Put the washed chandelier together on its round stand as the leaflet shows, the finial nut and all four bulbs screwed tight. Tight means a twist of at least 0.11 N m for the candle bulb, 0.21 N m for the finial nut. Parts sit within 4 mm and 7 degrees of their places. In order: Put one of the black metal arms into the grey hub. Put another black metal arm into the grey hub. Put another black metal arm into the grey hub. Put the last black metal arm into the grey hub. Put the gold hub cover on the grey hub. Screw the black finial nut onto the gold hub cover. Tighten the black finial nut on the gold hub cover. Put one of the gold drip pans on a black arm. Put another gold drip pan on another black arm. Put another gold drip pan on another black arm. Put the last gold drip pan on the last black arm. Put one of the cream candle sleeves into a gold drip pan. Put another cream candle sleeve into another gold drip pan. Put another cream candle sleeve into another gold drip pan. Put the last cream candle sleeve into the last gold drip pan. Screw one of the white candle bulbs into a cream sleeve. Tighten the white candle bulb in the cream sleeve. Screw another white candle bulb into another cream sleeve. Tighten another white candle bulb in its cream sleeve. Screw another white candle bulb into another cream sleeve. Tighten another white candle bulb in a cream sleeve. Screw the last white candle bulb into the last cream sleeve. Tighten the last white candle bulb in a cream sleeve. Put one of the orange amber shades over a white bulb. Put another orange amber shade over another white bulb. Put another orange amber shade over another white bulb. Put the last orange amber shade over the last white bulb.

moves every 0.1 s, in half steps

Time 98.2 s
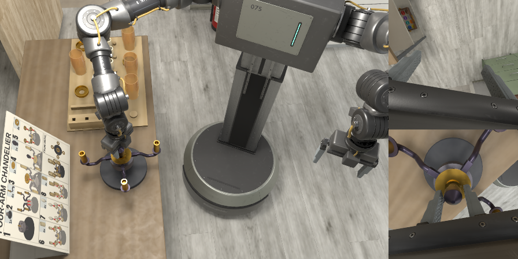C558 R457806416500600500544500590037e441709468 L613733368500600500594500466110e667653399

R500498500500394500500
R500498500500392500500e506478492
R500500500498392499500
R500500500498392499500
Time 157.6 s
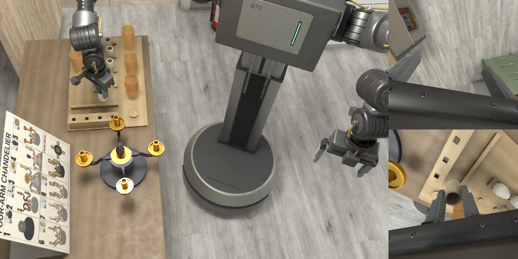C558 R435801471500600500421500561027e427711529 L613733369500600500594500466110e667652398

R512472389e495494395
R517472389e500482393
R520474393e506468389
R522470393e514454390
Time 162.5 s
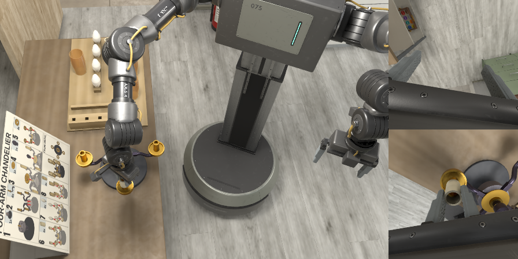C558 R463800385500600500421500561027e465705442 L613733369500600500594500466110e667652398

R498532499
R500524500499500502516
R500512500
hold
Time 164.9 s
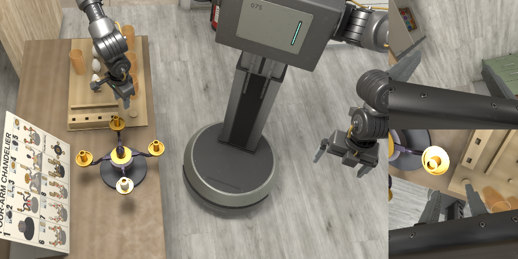C558 R455795463500600499434500575043e427700508 L613733369500600500594500466110e667652398

R479516611502508501500
R477516610500508500500
R476516608500508500500
R475516609501510498500
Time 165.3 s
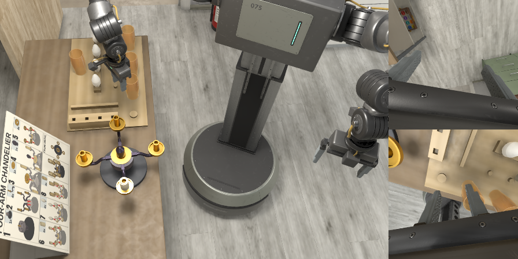C558 R450798485500600499438500579043e428706534 L613733369500600500594500466110e667652398

R473516609503508499500
R469516607502508501500
R467516608500508500500e550504619
R465514607500508500500e554486610
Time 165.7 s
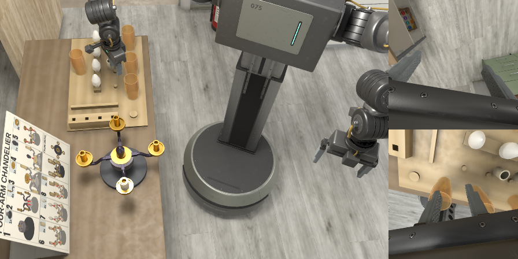C558 R444802508501600500443501582043e436710560 L613733369500600500594500466110e667652398

R461512607501508503500e558484601
R460514603499508502500e562494591
R461526601500508500500e559500579
R464540595500508500500e548504559 Le500502500
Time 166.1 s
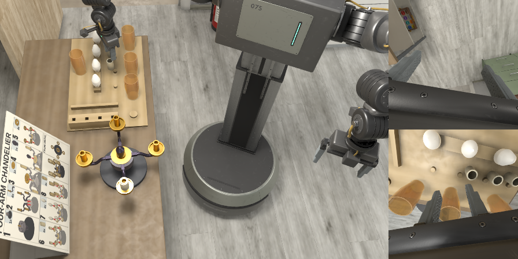C558 R436806529500600500448500585043e449708579 L613733369500600500594500466110e667652398

R472564573e527514528
R480584550e505524502
R489584526502502501500e489526486
R496566509
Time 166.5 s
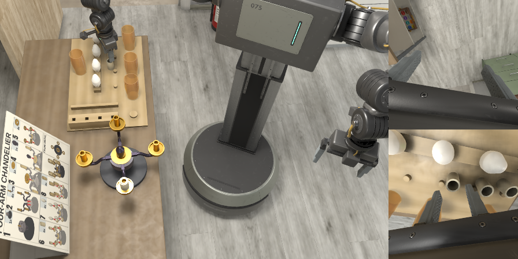C558 R432822538500600500450500586043e451711581 L613733369500600500594500466110e667652398

R500534500
R500510500499500502500
hold
hold
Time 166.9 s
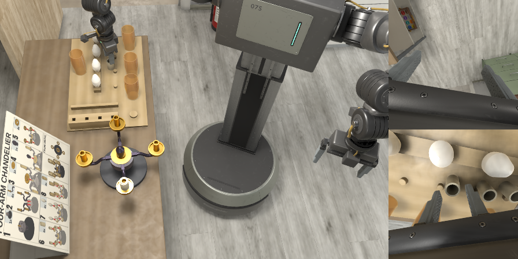C558 R432825538500600500450500586043e450713580 L613733369500600500594500466110e667652398

hold
hold
R499516497
R502530496
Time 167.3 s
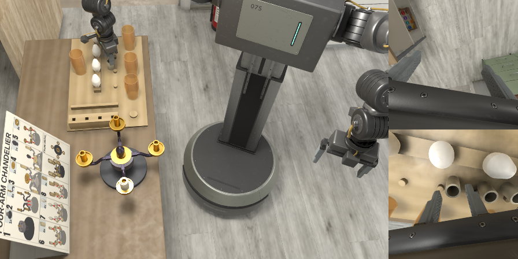C558 R432827538500600500450500586043e449713579 L613733369500600500594500466110e667652398

R502534496
R500530500e492514488
R500518500
hold
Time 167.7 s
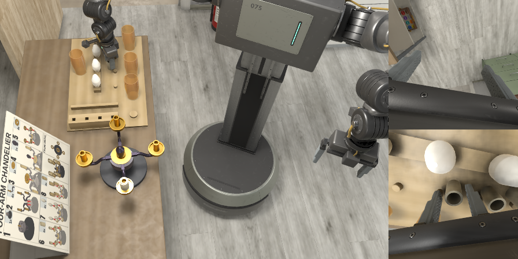C558 R432832538500600500450500586043e447716576 L613733369500600500594500466110e667652398

hold
R502498501500500500478
hold
R500500500
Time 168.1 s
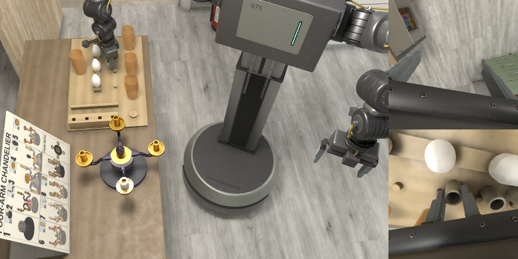C558 R432832538500600500450500586028e447716576 L613733369500600500594500466110e667652398

hold
R500498500
R500484500
R500468500
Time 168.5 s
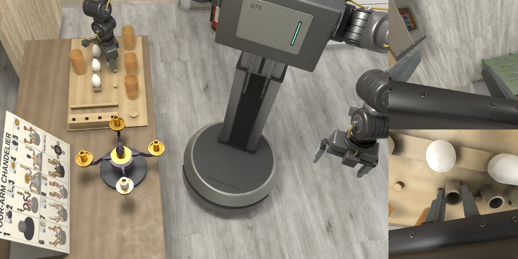C558 R432829538500600500450500586027e447715577 L613733369500600500594500466110e667652398

R500458500
R502460501
R500474500
hold
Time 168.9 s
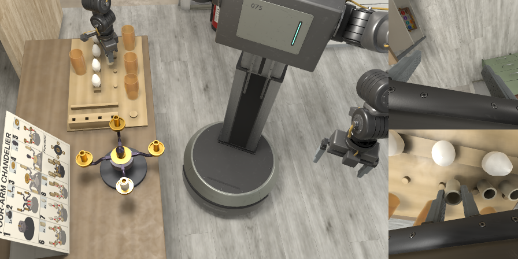C558 R432823538499600500450500586027e450712580 L614733369500600500594500466110e667652398

hold
hold
hold
R505490474e492504490
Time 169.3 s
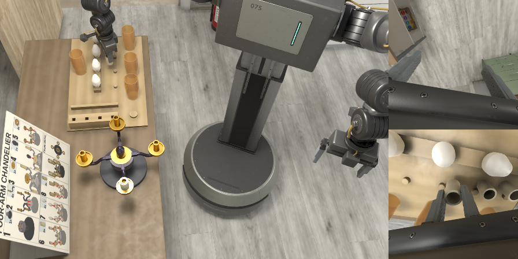C558 R432823537500600500450500587027e449712580 L613733369500600500594500466110e667652398

R508480442e477504472
R511472413e461502450
R513466398e450490431
R515464393e444480415
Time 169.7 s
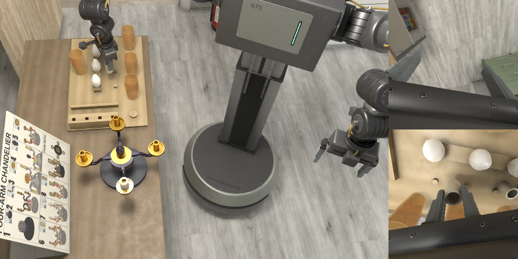C558 R434816519499600500450500586027e443712571 L613733369500600500594500466110e667652398

R522464393e449488413
R528464394
R530462395
R533462397
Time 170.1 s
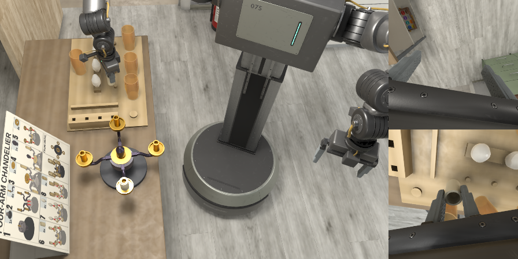C558 R440809497499600500450500587027e433710552 L613733369500600500594500466110e667652398

R535462397
R537462398
R541462400
R544462402e486478386
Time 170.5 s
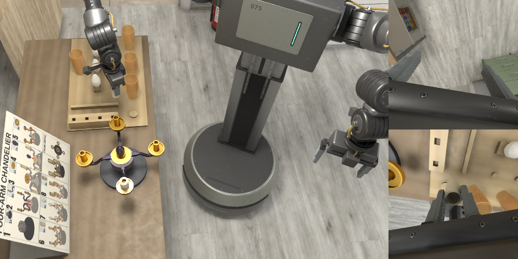C558 R448801476500600500450500587027e427707530 L613733368500600500594500466110e667652398

R548462403e493468383 Le500498500
R551460402e504466379
R552462405e510466386
R555462406
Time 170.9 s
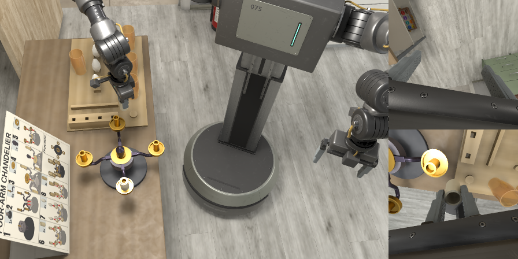C558 R458793456499600500450500586027e428701506 L613732368500600500594500466110e667653399

R561462409
R565464415
R568462417
R572464418e544464402
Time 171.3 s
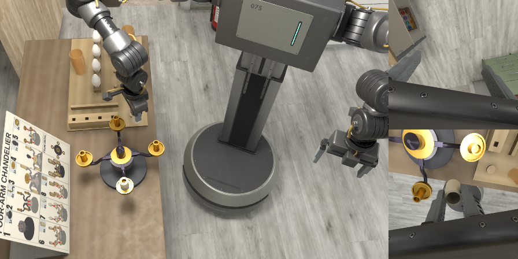C558 R471786438499600500450500587027e434695483 L613733369500600500594500466110e667652398

R575464422e552460405
R572464427e556454414
R567470434e559458423
R547494453e542480446
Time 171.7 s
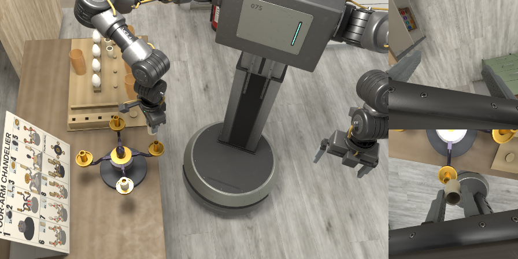C558 R486779424499600500450499586027e445686465 L613733368500600500594500466110e667652398

R524516476e523502469
R508526493
R498524499
R497520501
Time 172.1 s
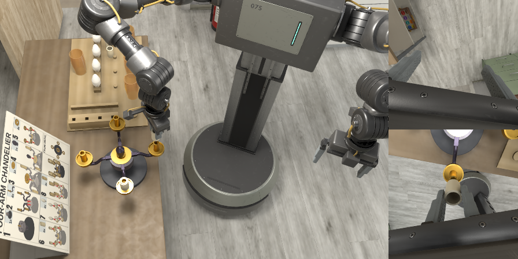C558 R487784422500600500450500586027e449688460 L613733369500600500594500466110e667652398

R501516503
R502510501
R502506501
R500502500
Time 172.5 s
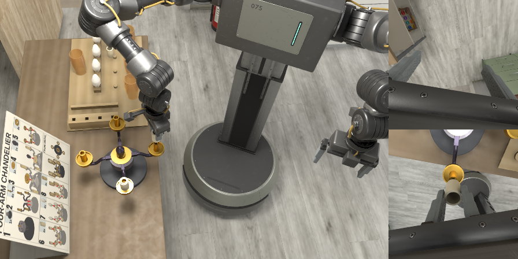C558 R488786422500600500450500586027e449690460 L614733368500600500594500466110e667652398

hold
hold
R500500500
hold
R500504500
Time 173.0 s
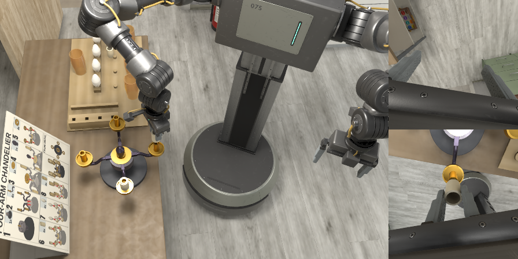C558 R488786422500600500450500586027e449690459 L613733369500600500594500466110e667652398

R500508500
R500512500
R500512500
R499510502
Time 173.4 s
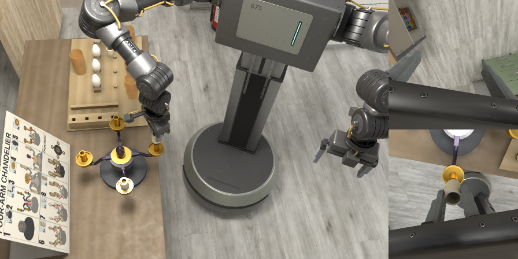C558 R488788422500600500450500586027e449691459 L613733369500600500594500466110e667652398

R500510500
R500510500
R500510500
R500510500
